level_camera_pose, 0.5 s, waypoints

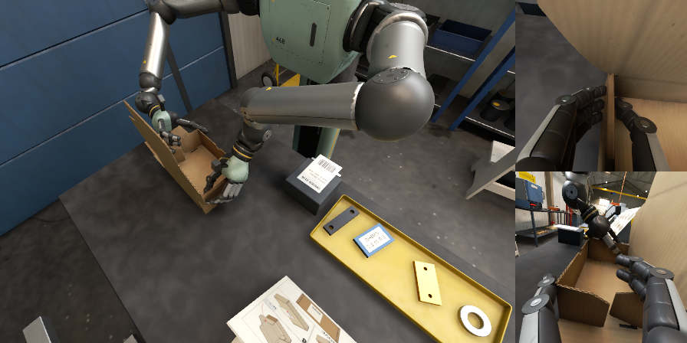R -260 546 516, 71 8 -70, -67 -25 -70, 90, tips 0 -77 144, 23 30 147, 0 31 147, -23 52 146. L -151 579 312, -56 66 -51, -70 -3 72, 12, tips 0 28 153, 23 0 145, 0 -1 145, -23 -2 145. Base. Camera 632, -4 82 57, 100 5 0
R435636379571508430433475430090t500500500i500500500m500500500r500500500 L462645328444566449430497572012t500500500i500500500m500500500r500500500 B500500500

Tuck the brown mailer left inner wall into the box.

R435639379571508430432480429087t500503502r500488500 L462645328440566455431487571000t500489498i500511495m500507496r499509495
